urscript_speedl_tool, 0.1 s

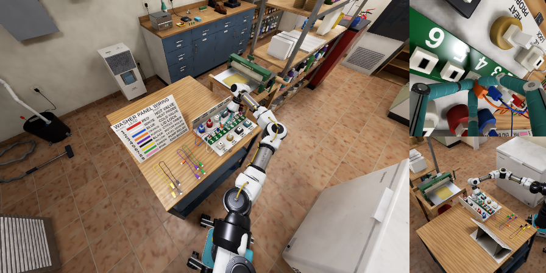R 133 843 657, -39 85 -36, -58 -53 -62, 11, tips 0 -12 201, 12 0 197, -11 -3 197. Base. Head -71 56. Camera 901, 0 83 56, 100 0 0

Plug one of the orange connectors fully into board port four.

speedl(in_tool([0.000, 0.000, 0.000, 0.00, 0.00, 0.00]), a=5)
rq_move(206)
set_thumb([0.000, 0.014, -0.013])
set_index([0.004, 0.003, -0.011])
set_middle([0.006, -0.002, -0.012])
set_base([0.000, 0.000, 0.00])
set_head([0.00, 0.00])
